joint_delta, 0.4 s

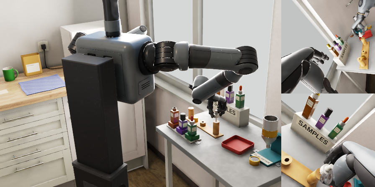R joints 60 71 -104 119 16 -66 123, 513 -242 125, 3 -1 -100, 89 -45 3, 25, tips 17 24 124, 25 65 124, 6 66 124, -13 40 66. L joints 49 41 -26 70 97 -72 -56, 683 170 285, 8 -26 -96, -27 92 -27, 96, tips 17 13 122, 29 -106 123, 6 -107 125, -18 -107 121. Torso joints 840. Camera -948 -857 898, 74 55 -38, 58 -82 -6

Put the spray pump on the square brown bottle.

R567601496592504614328481t501516496i500495498m500492498r500500497 L500500500500500500501500
